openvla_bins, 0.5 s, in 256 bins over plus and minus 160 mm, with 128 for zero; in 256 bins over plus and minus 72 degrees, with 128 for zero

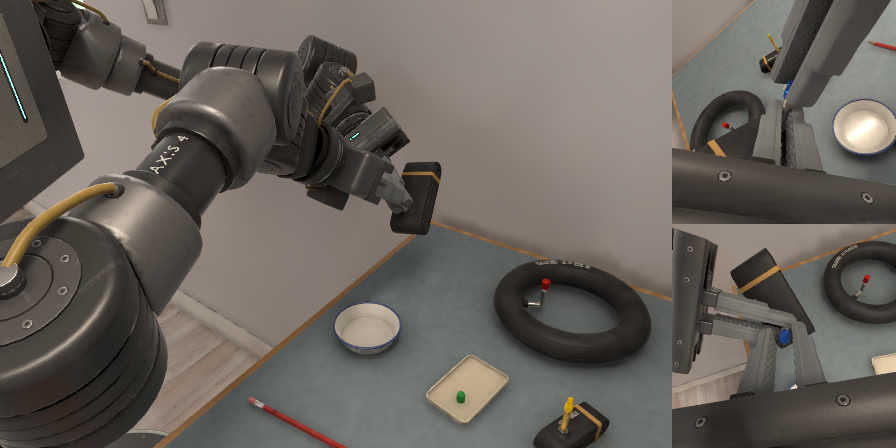R 65 -42 642, 63 24 74, 66 32 -68, 16. L 83 -32 672, 43 78 -45, -78 58 26, 7. Camera 506, -7 -85 -52

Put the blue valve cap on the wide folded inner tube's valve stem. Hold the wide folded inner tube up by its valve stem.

129 128 128 77 96 78 38 128 128 128 128 128 128 0
